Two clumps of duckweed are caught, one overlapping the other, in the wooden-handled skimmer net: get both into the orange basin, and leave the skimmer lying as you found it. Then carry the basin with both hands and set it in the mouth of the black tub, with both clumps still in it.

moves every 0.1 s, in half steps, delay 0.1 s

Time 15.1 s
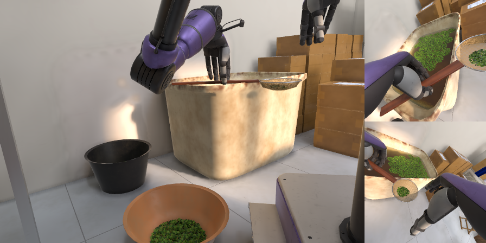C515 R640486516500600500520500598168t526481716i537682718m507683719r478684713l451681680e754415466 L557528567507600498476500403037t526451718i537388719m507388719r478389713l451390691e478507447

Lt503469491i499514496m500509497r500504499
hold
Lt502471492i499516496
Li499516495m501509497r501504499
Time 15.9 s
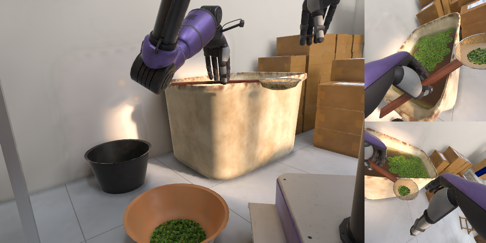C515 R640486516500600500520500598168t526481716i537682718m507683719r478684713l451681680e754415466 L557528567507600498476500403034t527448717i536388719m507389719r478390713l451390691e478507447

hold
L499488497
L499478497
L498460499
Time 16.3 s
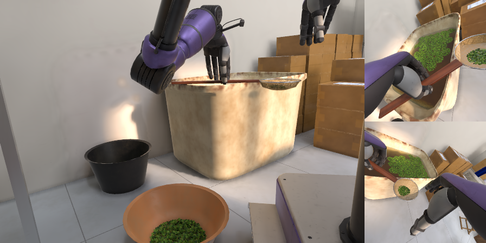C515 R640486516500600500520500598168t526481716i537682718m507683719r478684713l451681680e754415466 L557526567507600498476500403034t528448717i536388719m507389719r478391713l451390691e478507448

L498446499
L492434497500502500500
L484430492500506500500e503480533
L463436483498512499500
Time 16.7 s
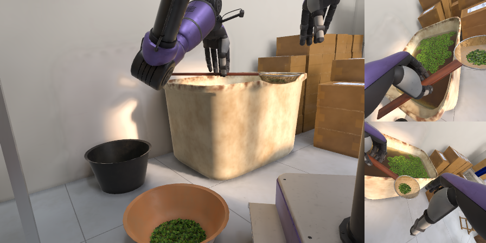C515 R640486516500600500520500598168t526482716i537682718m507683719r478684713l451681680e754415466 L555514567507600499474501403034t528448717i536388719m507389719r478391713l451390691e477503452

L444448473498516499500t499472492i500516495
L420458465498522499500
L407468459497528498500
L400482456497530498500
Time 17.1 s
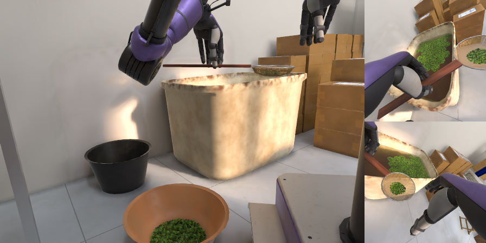C515 R640486516500600500520500598168t526481716i537682718m507683719r478684713l451681680e754415466 L540505560506600499459502409034t528449718i537388719m507389719r478391713l452390691e463498448

L399494454496530500500
L402506453496530500500e443480456
L404518453496530500500
L409536453494528501500
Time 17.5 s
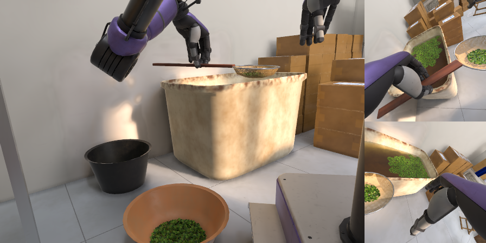C515 R640486516500600500520500598168t526481716i537682718m507683719r478684713l451681680e754415466 L520506551507600498439503421034t527449718i537388719m507389719r478391713l452390691e448494434

L413550453493528503500
L419562455493526503500
L425570458493524503500e485498469
L431578460493522503500
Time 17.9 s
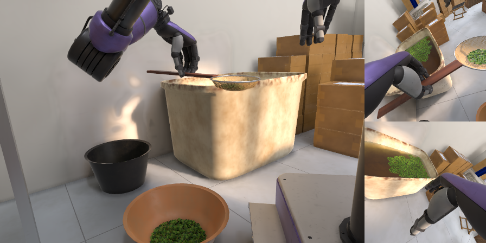C515 R640486516500600500520500598168t526481716i537682718m507683719r478684713l451681680e754415466 L502518542505600497424502435034t527449718i537388719m507389719r478391713l452390691e440493420

L438584460493520503500
L441586462493518507500
L445586464492516512500
L450586467492516516500
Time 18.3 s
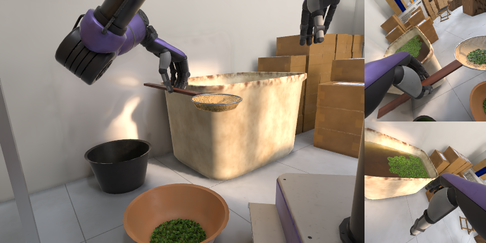C515 R640486516500600500520500598168t526481716i537682718m507683719r478684713l451681680e754415466 L489536534502600494416498446034t527449718i537388719m507389719r478391713l452390691e437493411

L452588467492514519500e493494503
L453590465493512522500e497498501
L455590466496512521500
L456588469497512519500
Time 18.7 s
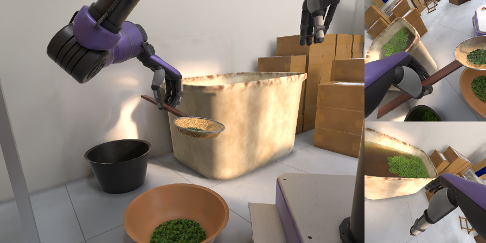C515 R640486516500600500520500598168t526481716i537682718m507683719r478684713l451681680e754415466 L478556527487599491412484455034t527449718i537388719m507389719r478391713l452390691e435492407

L456588469498510518500
L459590468498508518500
L459592468498508518500t498472492
L457590470499506516500e513514494
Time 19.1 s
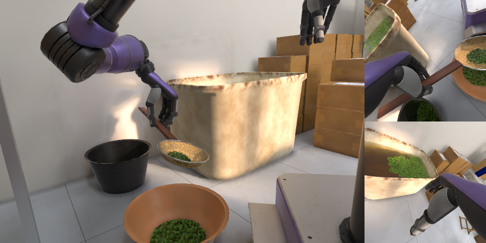C515 R640486516500600500520500598168t526481716i537682718m507683719r478684713l451681680e754415466 L468576521473596490412471462034t527449718i537388719m507389719r478391713l451390691e434491403

L456590469500506514500
L459592468502506516500
L460590469502504516500
L464580472501504513500
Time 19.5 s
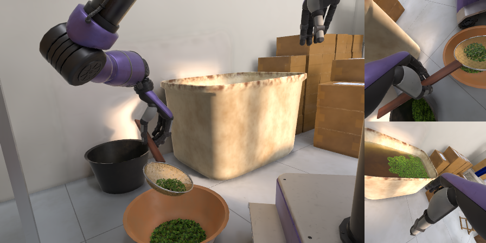C515 R640486516500600500520500598168t526481716i537682718m507683719r478684713l451681680e754415466 L458596515461592490415460465034t527449718i537388719m507389719r478391713l451390691e436494400

L467566477501504510500
L479544484502504508500
L489526491
L496508495
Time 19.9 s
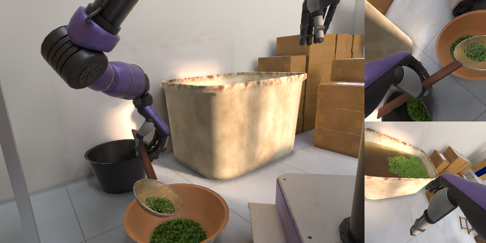C515 R640486516500600500520500598168t526482716i537682718m507683719r478684713l451681680e754415466 L452607511455589491417455467034t527449718i537388719m507389719r478391713l452390691e437495398

hold
hold
hold
L504502498500500504500
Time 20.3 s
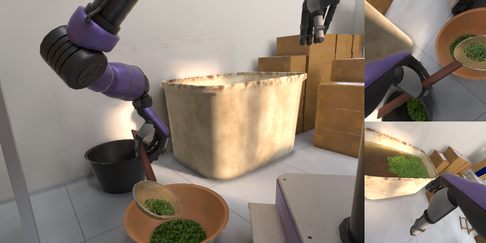C515 R640486516500600500520500598168t526481716i537682718m507683719r478684713l451681680e754415466 L452608511456589492417456467034t527449718i537388719m507389719r478391713l452390691e437495397

L508508495498500511500
L518516495497500519500e530528524
L525522495499500528500
L535526494500500533500
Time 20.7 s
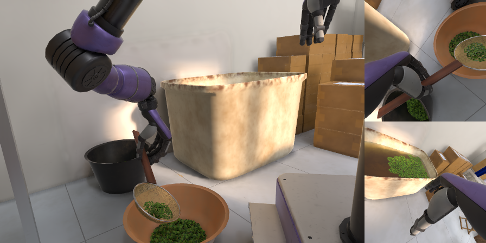C515 R640486516500600500520500598168t526481716i537682718m507683719r478684713l451681680e754415466 L454611510444582490424444467034t527449718i537388719m507389719r478391713l452390691e441499399

L539524494499502538500
L546516499498502539500
L548508500498502539500
L549502501500504540500
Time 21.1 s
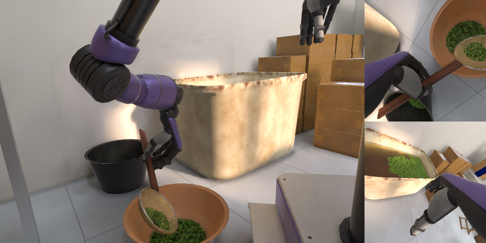C515 R640486516500600500520500598168t526481716i537682718m507683719r478684713l451681680e754415466 L461614509422562489444423468034t527448718i537388719m507389719r478391713l452390691e452507407

L552500500499504538500
L556500503499504538500t497473492m500509496
L556500503498502539500
L557502501498502539500
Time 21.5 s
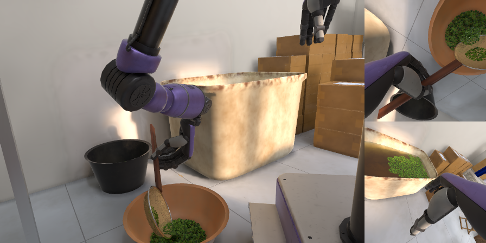C515 R640486516500600500520500598168t526481716i537682718m507683719r478684713l451681680e754415466 L470613510407535489470410468034t527449718i537388719m507389719r478391713l452390691e469516416

L557502501497502538500
L557504501497502538500
L558508502498504537500
L557512501498504537500
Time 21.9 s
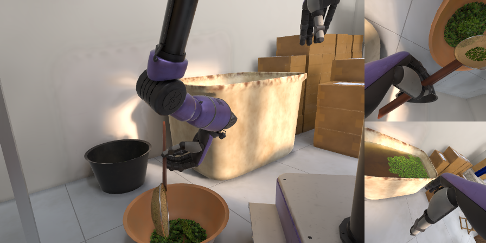C515 R640486516500600500520500598168t526481716i537682718m507683719r478684713l451681680e754415466 L481613510401504488500405470034t527449718i537388719m507389719r478391713l452390691e491522428

L552512500497504534500
L545508500498504525500
L533504500500504514500
L519498500501504506500
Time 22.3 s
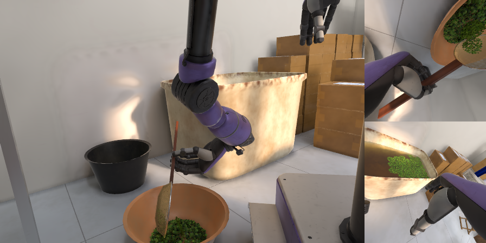C515 R640486516500600500520500598168t526481716i537682718m507683719r478684713l451681680e754415466 L490613511403479489523407471034t527449718i537388719m507389719r478391713l452390691e514523438

L508488498
L501474498
L498460499499500497500
L497450498
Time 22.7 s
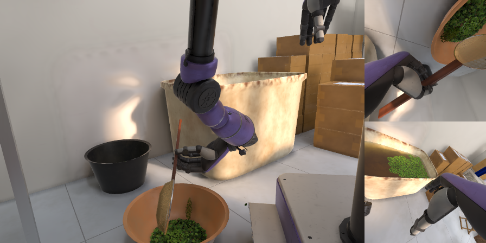C515 R640486516500600500520500598168t526481716i537682718m507683719r478684713l451681680e754415466 L491609511402481491521407470034t527449718i537388719m507389719r478391713l452390691e509523435

L498446499
L498450499
L498456499
L498468499
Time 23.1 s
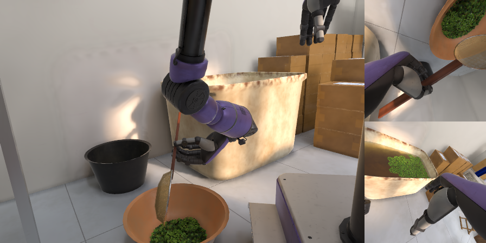C515 R640486516500600500520500598168t526481716i537682718m507683719r478684713l451681680e754415466 L491599511402482491520407470034t527449718i537388719m507389719r478391713l452390691e502523433

L500480500
hold
hold
hold
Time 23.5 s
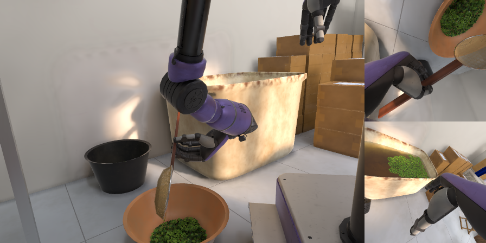C515 R640486516500600500520500598168t526481716i537682718m507683719r478684713l451681680e754415466 L491597511403480490522407470034t527449718i537388719m507389719r478391713l452390691e502522434

hold
hold
hold
hold
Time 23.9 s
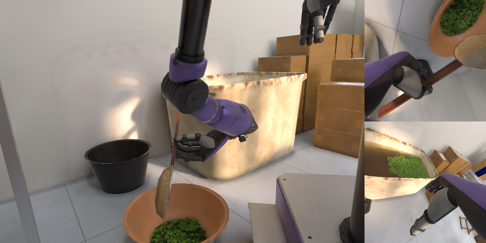C515 R640486516500600500520500598168t526481716i537682718m507683719r478684713l451681680e754415466 L491597511403480490522407470034t527449718i537388719m507389719r478391713l452390691e503522434

hold
hold
hold
hold
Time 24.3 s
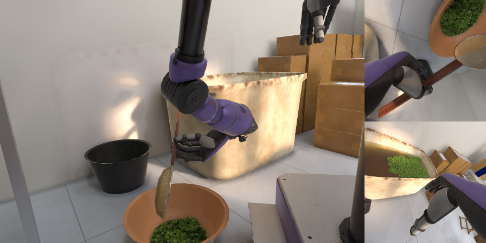C515 R640486516500600500520500598168t526481716i537682718m507683719r478684713l451681680e754415466 L491597511403480490522407470034t527449718i537388719m507389719r478391713l452390691e502522434

hold
hold
L492488497502498497500
L483476494504496491500
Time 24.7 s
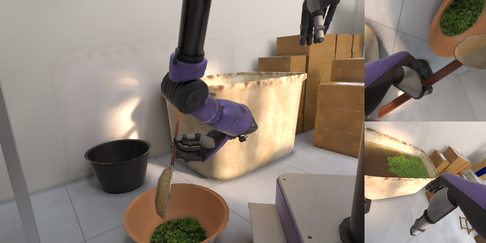C515 R640486516500600500520500598168t526481716i537682718m507683719r478684713l451681680e754415466 L491596510402481489522407470034t527449718i537388719m507389719r478391713l452390691e501522433

L466456490509492482500
L450440485514488478500
L434424481517484473500
L426416478518482471500
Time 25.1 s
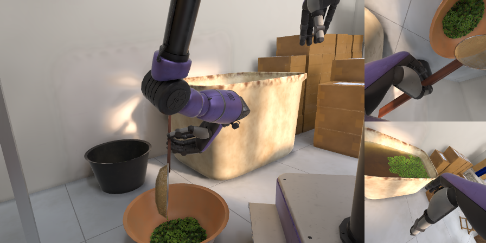C515 R640486516500600500520500598168t526481716i537682718m507683719r478684713l451681680e754415466 L482586507401502483505408462034t527449718i537388719m507389719r478391713l452390691e482520424

L424412482520480470500
L427416488520480470500
L435426505520484470500t496473492i499517495m501509497r500504499
L447436523521488468500
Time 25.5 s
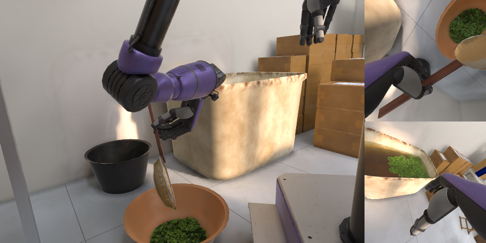C515 R640486516500600500520500598168t526481716i537682718m507683719r478684713l451681680e754415466 L468571505409534477482417447034t527449718i536388719m507389719r478391713l452390691e461513411

L463444543523494465500
L476446556524500463500
L489444557523504460500
L501436553523506458500
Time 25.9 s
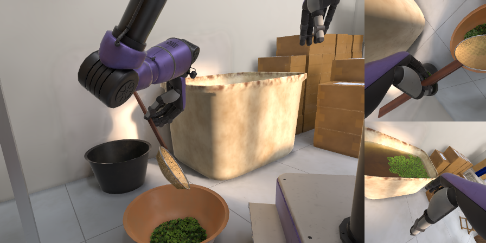C515 R640486516500600500520500598168t526481716i537682718m507683719r478684713l451681680e754415466 L464561517425565486458437435034t526449718i536388719m507389719r478390713l452390691e453508403

L516426549521506456500
L529420543519504455500
L543418537517502456500
L552418534514500459500
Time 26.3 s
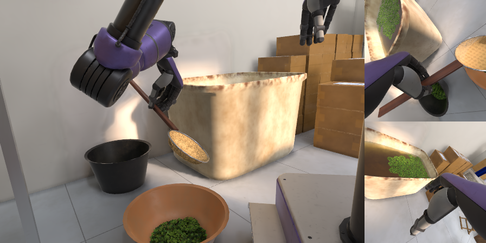C515 R640486516500600500520500598168t526481716i537682718m507683719r478684713l451681680e754415466 L472547527453588500437466430034t526449718i536388719m507389719r478390713l452390691e452508399

L563418531509498463500
L573422528506496466500
L578426527503494469500e549520565
L584430525503490473500
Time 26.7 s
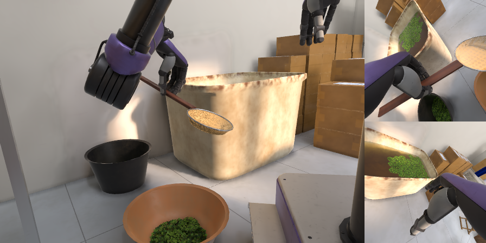C515 R640486516500600500520500598168t526481716i537682718m507683719r478684713l451681680e754415466 L488531534478597505432488428034t526449718i536389719m507389719r478390713l452390691e459512407

L588434526501488477500
L591438525500488478500
L593444529499486480500e560516572
L595450530500484481500e567514570
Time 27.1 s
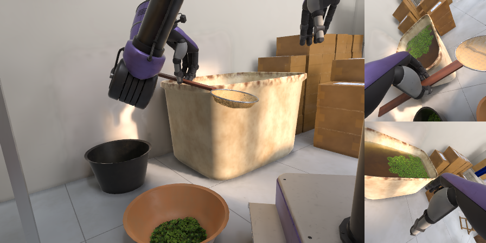C515 R640486516500600500520500598168t526481716i537682718m507683719r478684713l451681680e754415466 L508519539493600503438498422034t525449718i536389719m507389719r478390713l452390691e470515420

L599458535499482483500t499473492i500516495r501505498e571512567
L597464539499480487500e574508567
L597470546499480490500e576506566
L598478551499480490500e580504564
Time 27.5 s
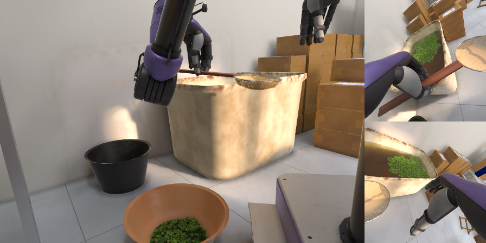C515 R640486516500600500520500598168t526481716i537682718m507683719r478684713l451681680e754415466 L530512548502600500451501413034t526449718i537389719m507389719r478390713l452390691e484516435

L595490559498478492500
L590500563499478494500
L581510559500480496500
L568520553502484497500
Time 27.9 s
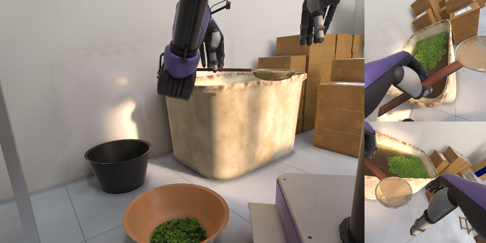C515 R640486516500600500520500598168t526481716i537682718m507683719r478684713l451681680e754415466 L549512561506600496466498406034t526449718i537389719m508389719r478390713l452390691e500515448

L547534538505490496500
L526544522507494497500
L510548507507496497500
L502546501
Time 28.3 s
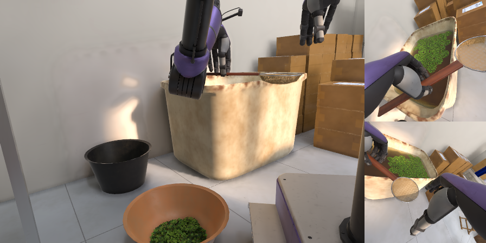C515 R640486516500600500520500598168t526481716i537682718m507683719r478684713l451681680e754415466 L557520567506600496471498404034t526449718i537389719m508389719r478390713l452390691e506516448

R499498497 L497540498504500498500
L495530497
L497518498
L499510497t500472492r500504499
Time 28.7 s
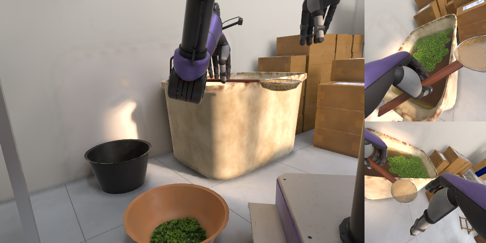C515 R640486516500600500520500598168t526481716i537682718m507683719r478684713l451681680e754415466 L556527567507600497471499404034t526449718i537389719m508389719r478390713l452390691e505519443

hold
hold
hold
L498498499t500485496i500509497m500505498r500503499
Lt500499500i500501500m500501500r500501500
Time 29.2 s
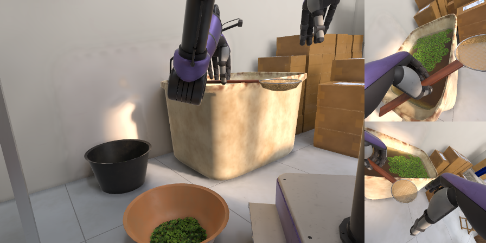C515 R640486516500600500520500598168t526481716i537682718m507683719r478684713l451681680e754415466 L557528567507600498471500404034t526449718i537389719m507389719r478390713l452390691e505519442

Lt500501500i500499500m500499500r500498500l500498500
Lt500502500i500497500m500497500r500497500l500497500
Lt500502500i500496500m500496500r500495500l500495500
Lt500506500i500493500m500492500r500490500l500490500
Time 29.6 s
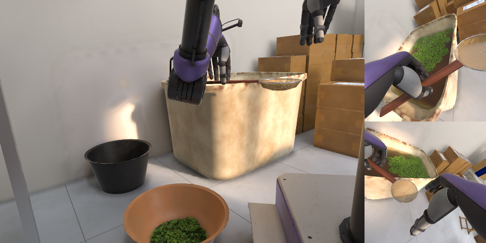C515 R640486516500600500520500598168t526481716i537682718m507683719r478684713l451681680e754415466 L556528567507600498471500404040t526452718i537386719m507386719r478387713l451387691e505519442

Lt500507500i500492500m500492500r500490500l500486500
hold
Lt500502500
hold
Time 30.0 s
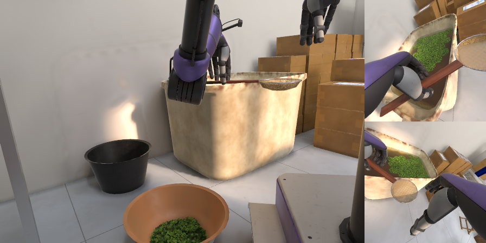C515 R640486516500600500520500598168t526481716i537682718m507683719r478684713l451681680e754415466 L556528567507600498471500404055t526459718i537378719m507378719r478377713l451373691e505519442

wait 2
R492504495502496501500t500507501i500493501m500492500r500493500l500495503 L501492498t501503500i500496501m500496500r500496500l500496500e513498509
R483512489502490504500t500511501i500488501m500488500r500488500l500491505 L501482498
R470528480506482506500t500512501i500487501m500488500r500488500 L501466498i500497500
R460538474508476510500t500513500i500489500m500488500r500488500l501492504 L497454498
